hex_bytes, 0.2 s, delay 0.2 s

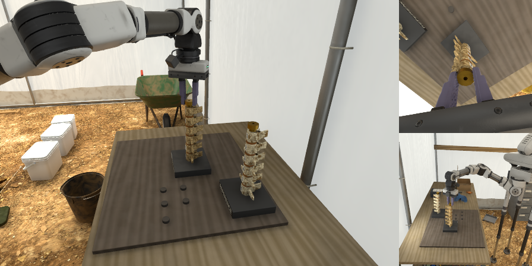R -31 254 730, 0 100 0, -97 0 26, 25. Base. Camera 502, 0 45 89, 100 0 0

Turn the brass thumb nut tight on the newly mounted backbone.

800800800800800800AC4800800800
